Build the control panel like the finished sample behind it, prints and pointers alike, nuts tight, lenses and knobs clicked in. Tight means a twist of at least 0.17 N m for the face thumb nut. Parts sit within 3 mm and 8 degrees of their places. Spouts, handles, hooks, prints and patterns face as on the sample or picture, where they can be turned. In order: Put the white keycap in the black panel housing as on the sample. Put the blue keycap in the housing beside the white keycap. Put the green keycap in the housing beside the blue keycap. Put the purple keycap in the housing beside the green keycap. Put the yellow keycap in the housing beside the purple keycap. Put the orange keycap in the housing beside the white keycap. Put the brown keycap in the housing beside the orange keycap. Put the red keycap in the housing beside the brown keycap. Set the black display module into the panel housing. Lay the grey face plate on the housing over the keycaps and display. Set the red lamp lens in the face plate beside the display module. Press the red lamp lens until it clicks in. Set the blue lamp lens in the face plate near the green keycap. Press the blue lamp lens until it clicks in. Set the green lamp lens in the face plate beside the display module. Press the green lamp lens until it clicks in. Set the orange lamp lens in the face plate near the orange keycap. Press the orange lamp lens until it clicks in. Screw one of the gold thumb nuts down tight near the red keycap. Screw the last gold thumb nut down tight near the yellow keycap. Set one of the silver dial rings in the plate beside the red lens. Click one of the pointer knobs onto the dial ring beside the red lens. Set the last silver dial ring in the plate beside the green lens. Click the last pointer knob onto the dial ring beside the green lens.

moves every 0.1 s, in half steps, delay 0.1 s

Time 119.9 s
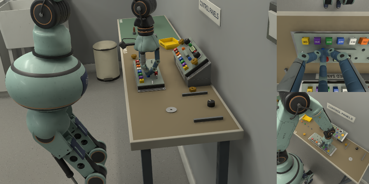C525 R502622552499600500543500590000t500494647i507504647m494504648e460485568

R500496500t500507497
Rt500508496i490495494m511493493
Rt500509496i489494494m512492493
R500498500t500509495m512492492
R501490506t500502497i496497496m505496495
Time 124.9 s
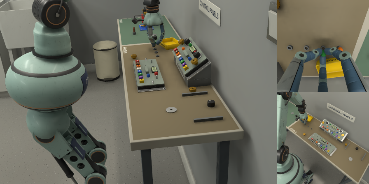C525 R512623647500600500542500591008t500489647i511507647m488507646e467495612

hold
R499490494
R500480482500502500500
R497464455500508502500
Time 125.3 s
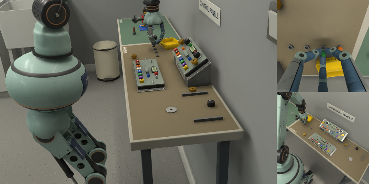C525 R512621646500600500542500591008t500489647i511507647m488507646e466493610

R494454425500512502500
R492464396500516500500
R490482376500518500500
R491494370500520500500
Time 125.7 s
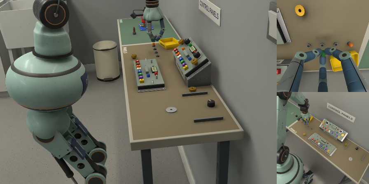C525 R511613628500600500551500586008t500489647i511507647m488507646e460485598

R491498370498520500500t500506497i491494495m506496496
R489500367498520502500t500507497m507496496
R491502372498520502500i490494495m508496496
R491508380498518500500
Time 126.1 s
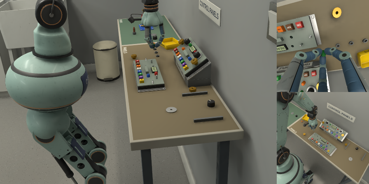C525 R509613599499600501563500577008t500490647i511507647m489506646e457482587

R491518398498516500500
R495532430498512500500
R498540461
R499532484498502502500t500506497i492494496m506496497
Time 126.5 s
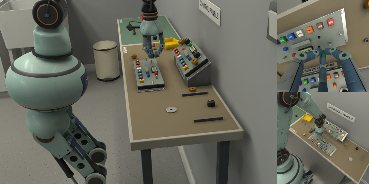C525 R507618580500600501571500571008t500490647i511507647m489506646e460484581

R501520496t500505498i493495497m505497498
hold
Ri493495496
R500500500
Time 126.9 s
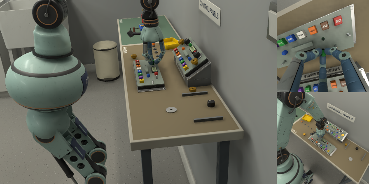C525 R507622579499600500571501570009t500489647i511507648m488506646e462485580

hold
R500502500
R500506500
R500510500
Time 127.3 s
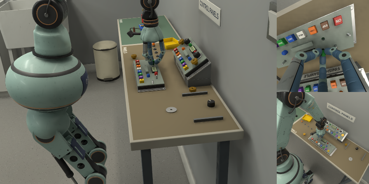C525 R507622579499600500571501570008t500489647i511507647m488506646e463485580

R500510500
R500508500
R500504500
R500504500
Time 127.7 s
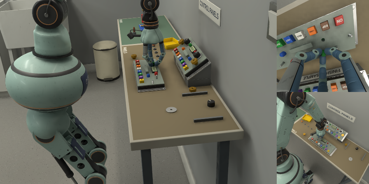C525 R507624579499600500571501570008t500489647i511507647m488506646e464486580

hold
hold
R500500500t500506497i492494496m506497497
hold
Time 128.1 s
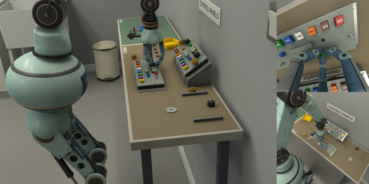C525 R507624579499600500571501570008t500489647i511507647m488506646e464486580

hold
hold
R500502500t500504498i495496497m504498498
Rt500501500i499499500m501500500
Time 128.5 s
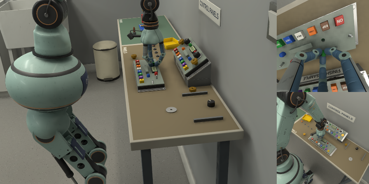C525 R507624579499600500571501570008t500489647i511506647m488506646e464486580

Rt500498500i502501500m498501500
R500500500t500496500i504502500m497502500
R500496500t500496500i504502500m496502500
R500490500t500497500i503502500m497502500
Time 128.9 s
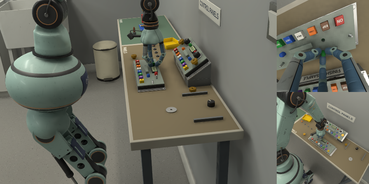C525 R507624579499600500571501570015t500486647i514508647m486508647e464486580

R500486500t500497500i501501500m501500500
R500486500m501500500
R500490500t500499499
Ri499499499
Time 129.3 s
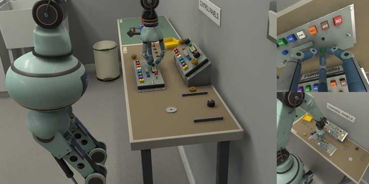C525 R507621579499600500571501570018t500483647i515509647m485508647e462485581

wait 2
Rt500504500i496497500m504498500
Ri496498500
R500502500t500504500i496498500m504497500
Rt500505500i496498500m505497500
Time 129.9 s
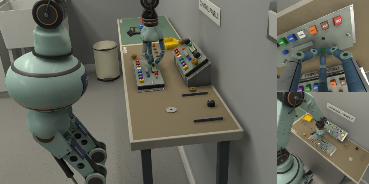C525 R507621579499600500571501570011t500487646i511506647m488507647e462485580

Ri496498500m505497500
Rt500505500i496497500m505497500
Rt500505500i496497500m505497500
Rt500505500i496497500
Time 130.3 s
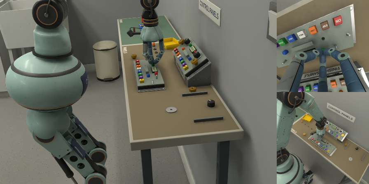C525 R507621579499600500571501570001t500491647i508504647m493504647e462485580

Rt500503498i495497497m505497497
Rt500504497i494496496m507496496
R500502500t500508496i490494494m511494494
R500504500i490494495m511494494
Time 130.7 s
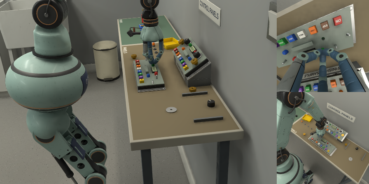C525 R507621579499600500571501570000t500492647i507503647m494503647e462485580

R500508500i491495495m510495495
R500516500
R500524498
R498528498500500500500
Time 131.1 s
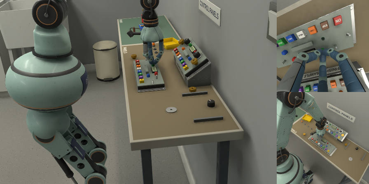C525 R508622579500600500571500570000t500493647i507504647m494504648e463485580

R498534500
R498536500t500506497
hold
R500528500
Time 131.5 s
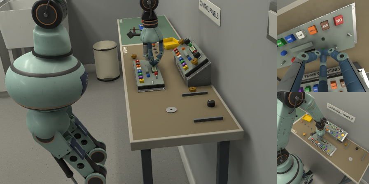C525 R507623579501600500571500570000t500494646i507505647m494505647e463485580

R500516500
R498504500
R498494500
R500494500
